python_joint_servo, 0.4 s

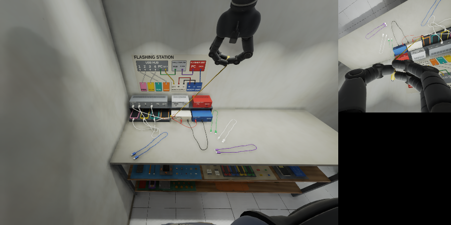R joints 166 41 -127 129 -84 29 106, 572 -315 623, 35 -25 -90, 58 81 0, 0, tips 0 -12 159, 15 3 159, -15 10 160. Torso joints 755. Base. Camera 138 -19 760, 76 -11 -65, -15 -99 0
arm.servo_j([2.892, 0.713, -2.209, 2.251, -1.470, 0.498, 1.847])
arm.gripper.move(0.000)
arm.move_thumb(0.000, -0.012, 0.159)
arm.move_index(0.015, 0.003, 0.159)
arm.move_middle(-0.015, 0.010, 0.160)
torso.move(0.755)
base.move(0.000, 0.000, 0.000)

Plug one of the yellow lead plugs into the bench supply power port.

arm.servo_j([2.905, 0.704, -2.216, 2.236, -1.465, 0.502, 1.816])
arm.move_thumb(0.000, -0.003, 0.154)
arm.move_index(0.015, -0.002, 0.156)
arm.move_middle(-0.015, 0.002, 0.156)
